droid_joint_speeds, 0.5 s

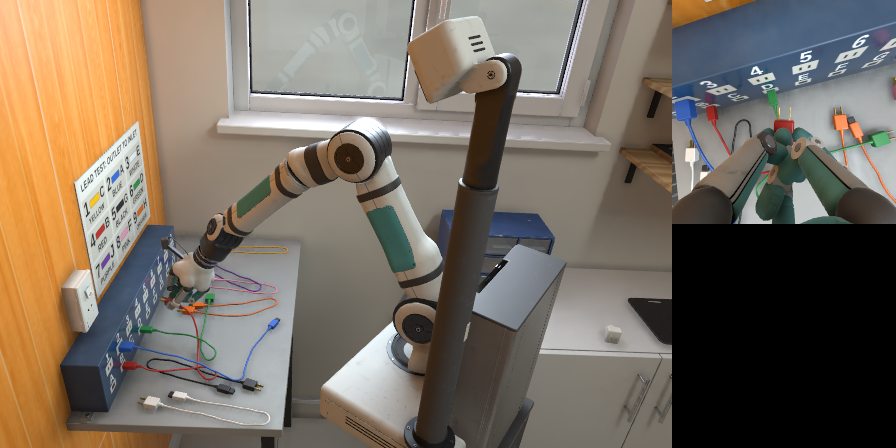R joints -12 23 113 46 17 92, 653 182 120, 47 32 -82, -39 -76 -52, 17, tips 0 24 108, -22 9 81, 12 11 144, 4 -7 129, -16 -8 145. Torso joints 672. Base. Camera -285 824 944, 51 -71 -48, -80 -60 5

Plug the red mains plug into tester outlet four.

[-0.09, 0.24, -0.42, -0.73, 0.44, 0.29, 0.90, 0.000, 0.000, 0.000, 0.000, 0.000, 0.000, 0.000, 0.000, 0.000, 0.000, 0.000, 0.000, 0.000, 0.000, 0.000, 0.000, 0.000, 0.000, 0.000]
